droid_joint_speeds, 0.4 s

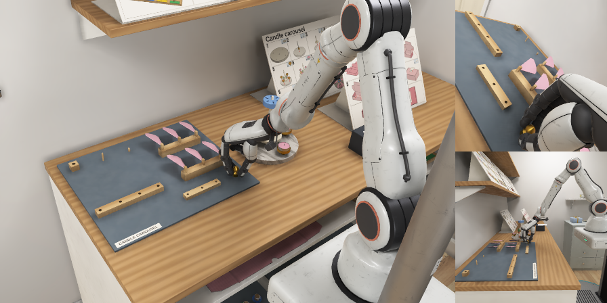R joints 19 27 122 83 32 -137, 600 -59 35, 5 2 -100, 89 44 6, 9, tips 22 51 177, 34 80 179, 9 82 178, -14 57 93, -30 55 84. Torso joints 585. Base. Camera -215 617 898, 63 -49 -60, -59 -80 4

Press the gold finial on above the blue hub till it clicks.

[0.00, 0.00, 0.00, -0.01, 0.00, 0.01, 1.00, 0.002, 0.031, -0.011, -0.001, -0.006, -0.005, 0.000, -0.008, -0.006, 0.000, 0.000, -0.010, 0.002, 0.002, -0.009, 0.000, 0.000, 0.000, 0.000]
